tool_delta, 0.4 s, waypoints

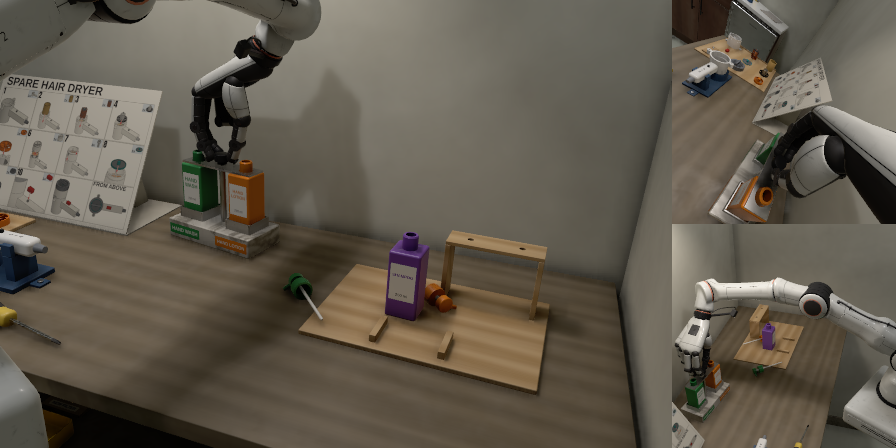R -202 304 1103, 0 100 0, -88 0 48, 21, tips 21 45 177, 34 88 179, 9 87 177, -14 57 93, -30 56 84. Base. Camera 1306, 1 37 93, 100 -4 0

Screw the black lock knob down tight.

R501500500500500554484t501509498i499494498m500496499r500500493l501502494 B500500500
